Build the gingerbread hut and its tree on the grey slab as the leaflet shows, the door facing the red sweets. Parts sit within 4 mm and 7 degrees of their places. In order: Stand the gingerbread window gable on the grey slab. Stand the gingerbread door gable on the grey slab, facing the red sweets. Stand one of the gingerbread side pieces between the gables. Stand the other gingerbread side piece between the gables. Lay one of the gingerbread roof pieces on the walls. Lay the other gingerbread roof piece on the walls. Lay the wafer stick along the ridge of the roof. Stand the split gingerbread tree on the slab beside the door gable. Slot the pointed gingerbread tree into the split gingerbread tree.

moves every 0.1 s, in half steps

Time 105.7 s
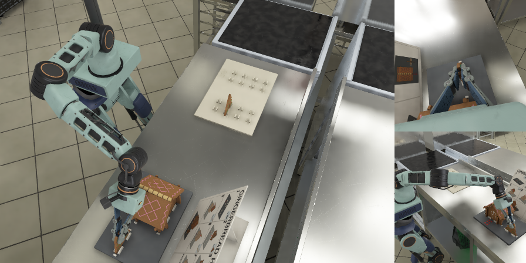C555 R437754324476582448409501542007e389671414

R500494500
R499494496
R499500498e497508497
R500504500
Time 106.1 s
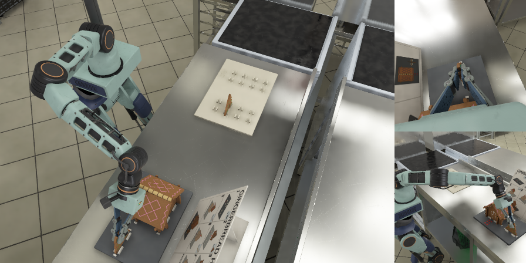C555 R437753324476582448409500543007e389671414

R498508499
R500510500
R500508500
hold
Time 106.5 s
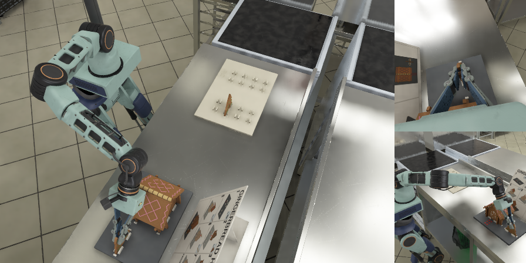C555 R437755324476581447410501543007e389672413

R500502500
hold
hold
R500502500500500500521
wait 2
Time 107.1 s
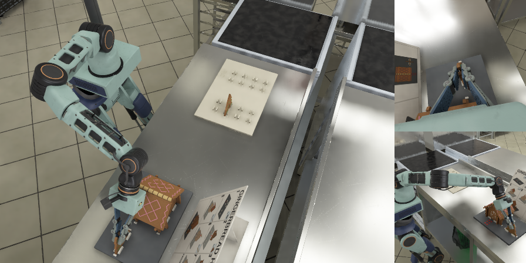C555 R437755324476581447410501543014e389672413

hold
hold
hold
R504492505
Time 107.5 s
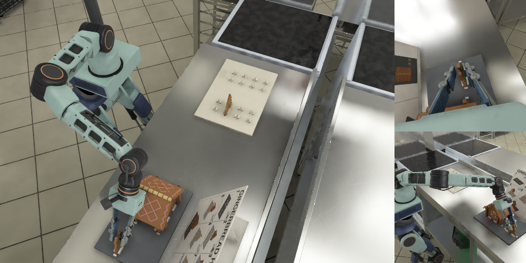C555 R437755324476581447409501543028e389672413

R507478515
R511462524
R513450529e493468512
R514440531e494466514
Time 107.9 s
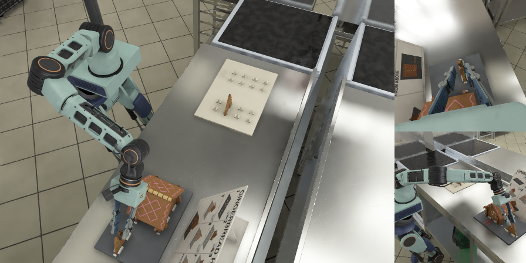C555 R439748329476581447409501542028e388666415

R513430528e497460518
R511418524499500498500e496454522
R513412521499498496500e491452526
R525422534497496489500e480454529
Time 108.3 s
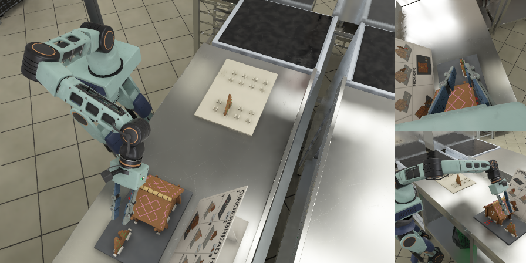C555 R442730334478581446409503541028e386656420

R545448558495492476500e460458533
R557472577495490468500e447470533
R561486584496490466500e446480529
R561496584500490465500e451492523
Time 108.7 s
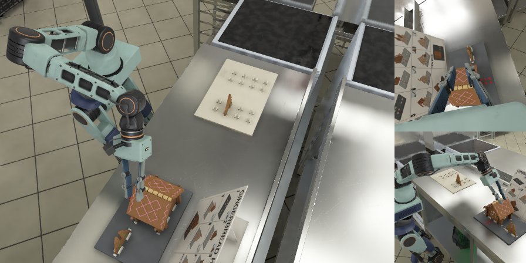C555 R453722350499581441409524535028e376649427

R562502581506488465500e453504516
R562506581510488465500e457514509
R563508583513488467500e461522503
R563510585517488468500e466530498
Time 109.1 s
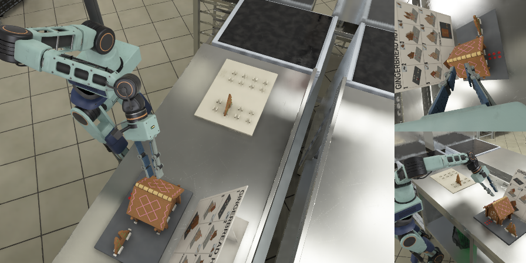C555 R465722366521581445414543530028e367651430

R563510585522488468500e470536492
R561512584525488472500e479540487
R561514584526488475500e488544481
R561514584529488479500e497546476
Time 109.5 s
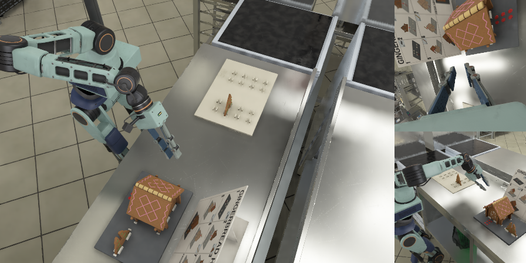C555 R480725387545581463424557531028e362658428

R563516585532488480500e506546473
R562516586533488484500e516546470
R562514586534488488500e526548467
R559514585536488493500e538544466
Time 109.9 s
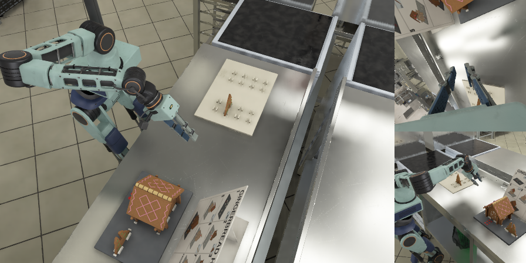C555 R494728406558581488428557538028e366668421

R559516585535488498500e550540466
R558516583534488500500e559538467
R556516581535488504500e566536470
R554514582533490507500e571534472
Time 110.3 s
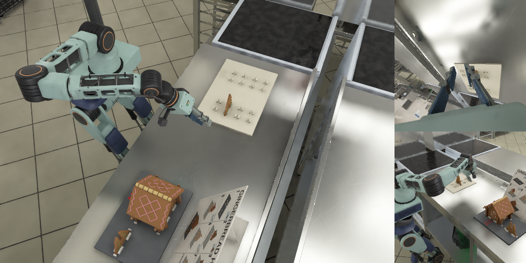C555 R507731424557581514424546546028e379676414

R553514580530490510500e578530476
R553516578527490515500e588522482
R552516574526490517500e592522487
R549516573524490518500
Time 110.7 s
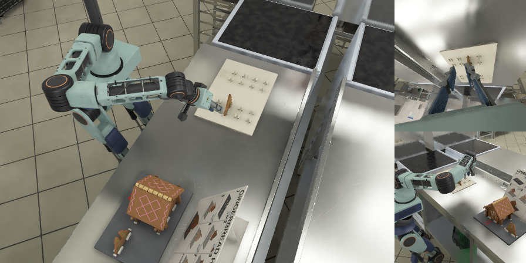C555 R518735442546581536416527548028e398681410

R547516572520490519500
R546516570518492519500
R543516566514492519500e593516511
R536518556511494515500
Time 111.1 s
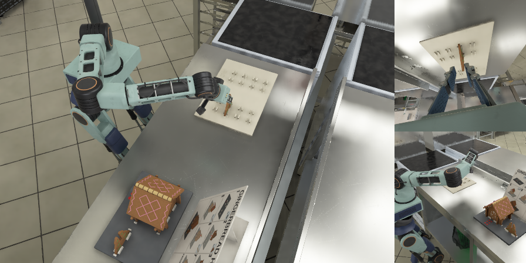C555 R528738457531580551410507544028e419684411

R527518542508496512500
R516512524504498507500
R505506511
R501504504
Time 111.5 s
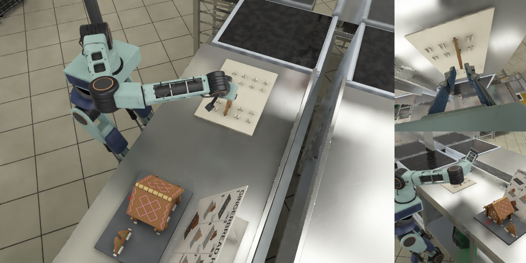C555 R533741463525580555409499542028e428686413

hold
hold
hold
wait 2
R500510506
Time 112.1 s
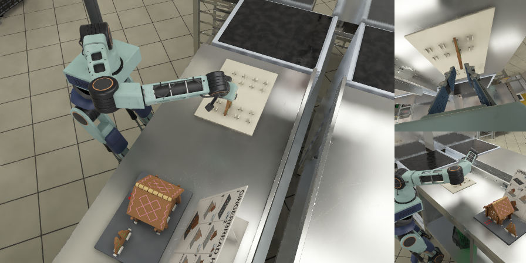C555 R533741464525580554409500542028e428686413

R502520512
R504522513
R504520513498500501500
R502514508
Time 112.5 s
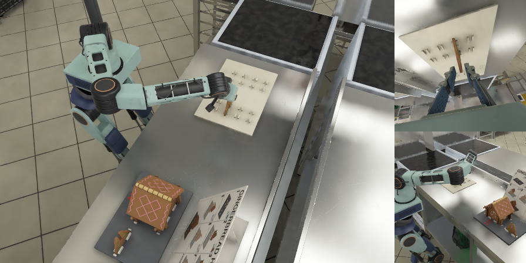C555 R533746466525580554409500542028e429687414

R501506504
hold
hold
R500500500500500500472
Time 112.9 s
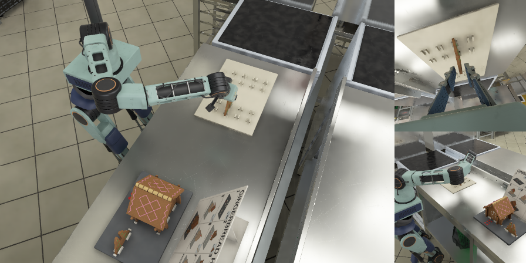C555 R533747467525581554409500542028e430687414

hold
hold
hold
hold
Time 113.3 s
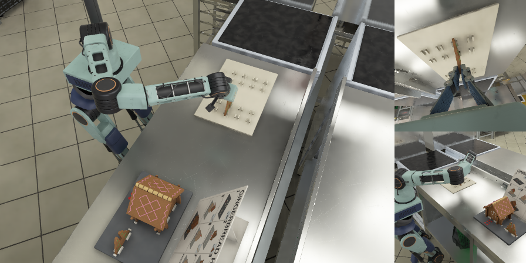C555 R533747467525581554409500542007e430687414

hold
R500496500
R499480498
R495460491500502500500
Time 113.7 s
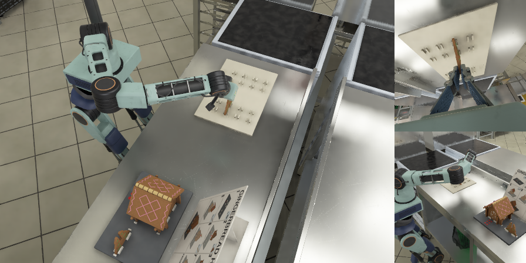C555 R533745467525581554409500542006e429686414

R480450468500510500500e462478493
R463448446500516500500e438476488
R452452431502520499500e425476487
R451458427502522499500e420476491
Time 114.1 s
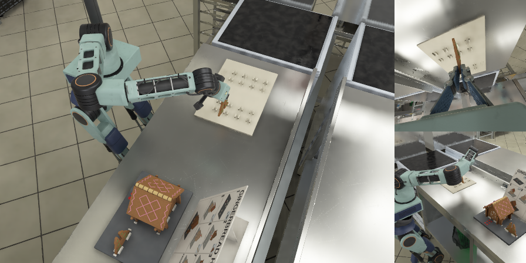C555 R525733454532580550416501554006e417680412

R448464426501524502500e421480495
R446466424501524502500
R447468422500524500500
R446468418500526500500
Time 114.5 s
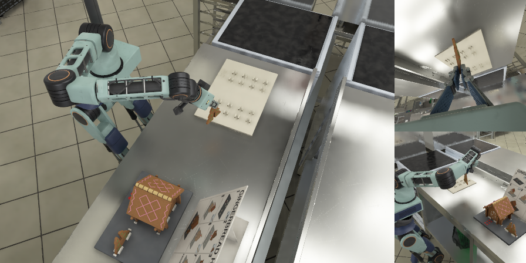C555 R513725437541580543428501569006e399676411

R443470417501526502500e426486510
R444472419501526502500e433490512
R446472418500526500500e436488515
R443472415500526500500e439486519
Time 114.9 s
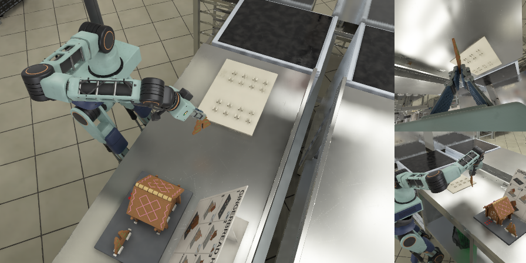C555 R500719419549580534443500582006e383673414

R440472414500526500500e443488519
R440472414500526500500e448488520
R443474415500528500500e454486520
R442474411501530502500e458486521
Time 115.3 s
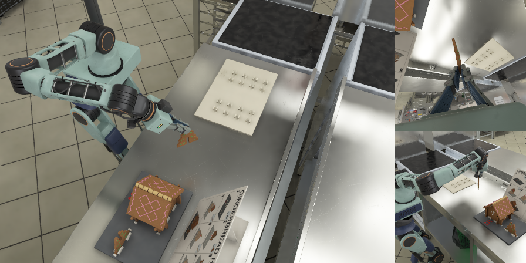C555 R487713399555580523462500592006e371670419

R440474412501528502500e464488519
R440474412498528501500e468488518
R440474412498528501500e472488519
R440476414500528500500e478488517
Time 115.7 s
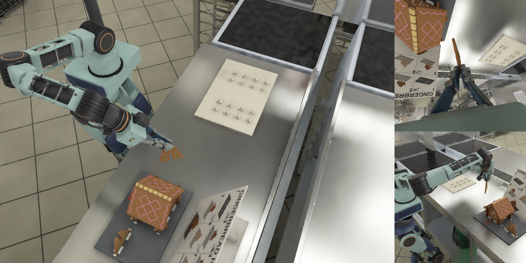C555 R474707380559580511482500598006e363668423

R443478417500526500500e485490513
R441480415498526501500e488490510
R443484417498526501500e492492507
R444486419498528501500e495494504
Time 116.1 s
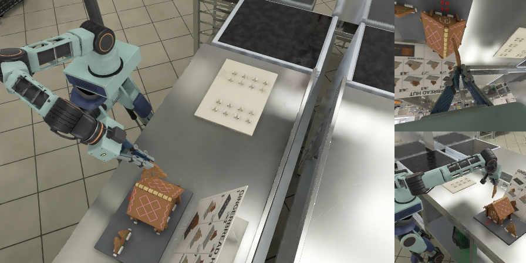C555 R461702361560580499502499600006e361666425

R443490417500528500500
R444494419500526500500
R445498421498526501500
R448502426498524501500
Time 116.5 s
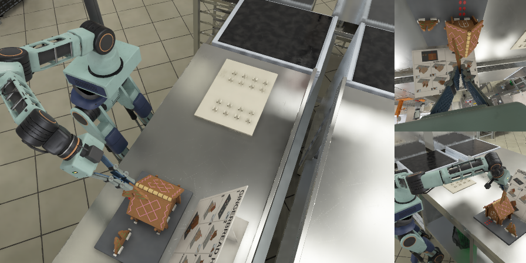C555 R448701344559580488522499598006e361665425

R449512428499524502500e508510491
R453522428499524502500
R457534436498520501500
R463544446498518501500
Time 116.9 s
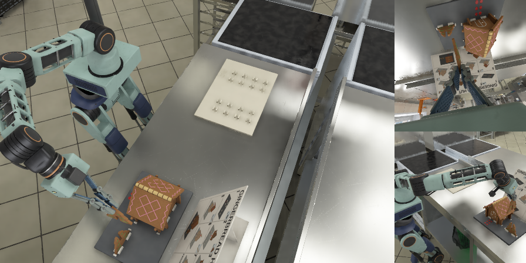C555 R439706330556580479535499594006e364668422

R473558460500514500500
R484564476500508500500
R491556490498504501500
R498544499e484522503
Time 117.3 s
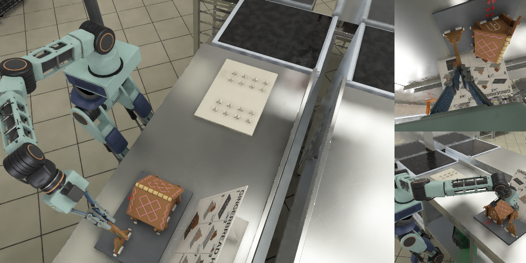C555 R435720324554580475542500591006e362674421

R500524500e492518500
R499510498
hold
hold
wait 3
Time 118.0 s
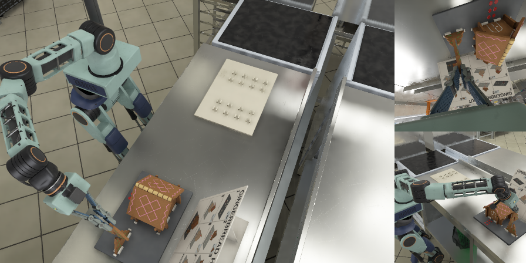C555 R435722324554580475542500591006e361676421

R499512502
R497528505
R499538502
R500538500
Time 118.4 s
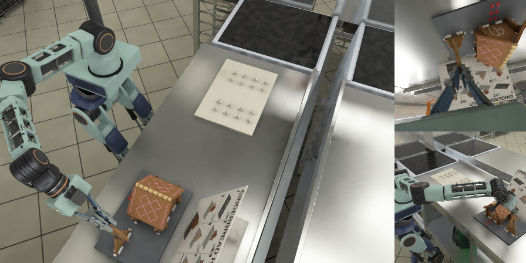C555 R434727324554580475542500591006e360678421

R500538500
R501540502
R501540502
R500540500
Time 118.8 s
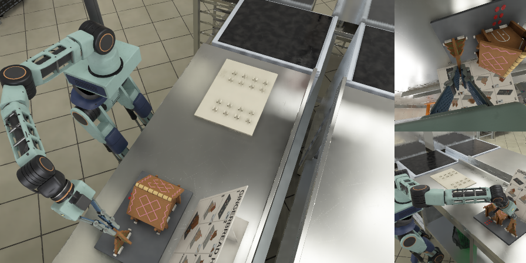C555 R435736325554580475542500591006e358681421

R500538500
R500536500e497526497
R500530500
R500522500
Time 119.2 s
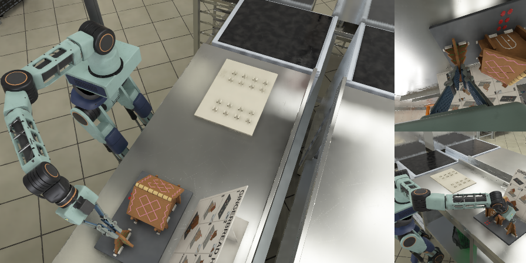C555 R435743324554580475542500591006e358686421

R501512502
R500506500
hold
hold
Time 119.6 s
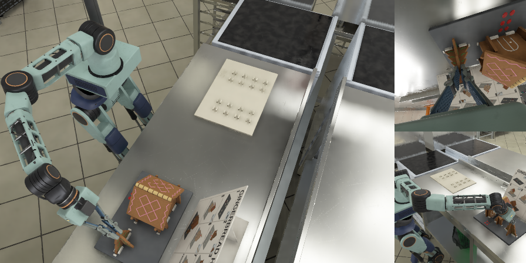C555 R435745324554580475542500591006e358687421

R500500500500500500521
hold
hold
hold
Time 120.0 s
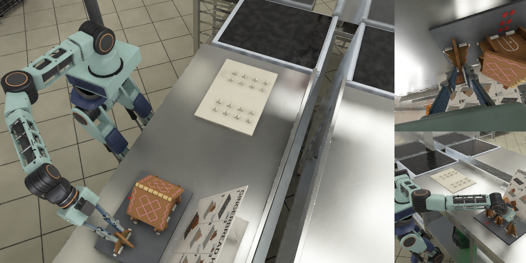C555 R435745324554580475542500591028e358687421

hold
hold
R498498501
R491486505
R481472508500500500505
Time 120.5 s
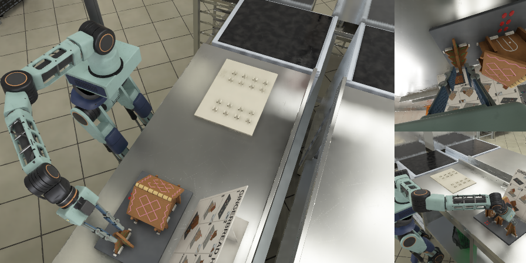C555 R434744325554580475542500591028e357686421

R472454513
R469442516500498500518
R467430514
R471422513500500500517e486468517
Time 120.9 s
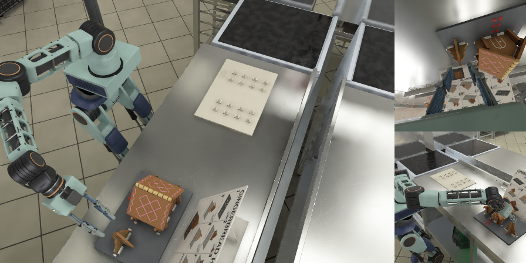C555 R427732328554580475542500591046e353679425

R474428512
R480440510502500499509
R485456505
R490472503
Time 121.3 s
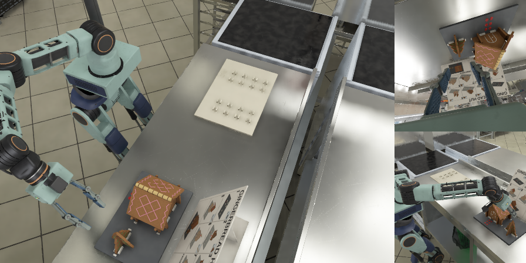C555 R422718330554580475542500591060e351673428

R496488501
R500496500
hold
hold
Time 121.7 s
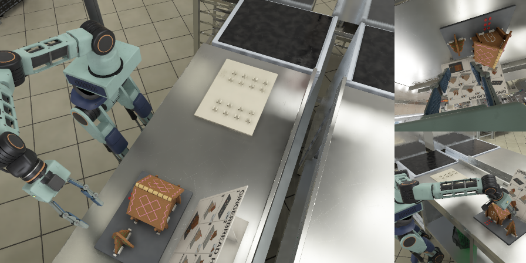C555 R422717330554580475542500591060e351672428

hold
hold
hold
hold
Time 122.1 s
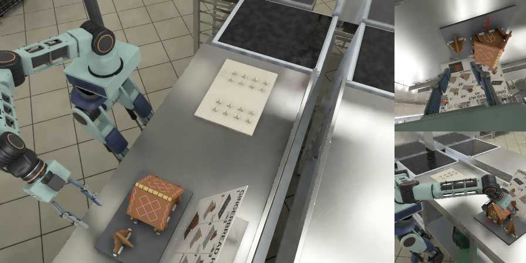C555 R422717330554580475542500591060e351673428

hold
hold
hold
hold
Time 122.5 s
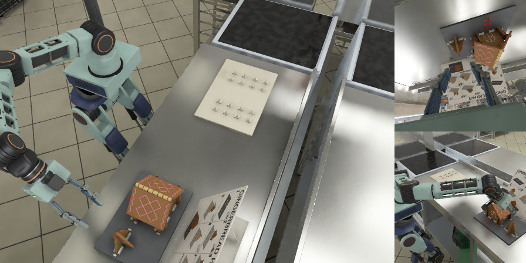C555 R422717330554580475542500591060e351673428

done
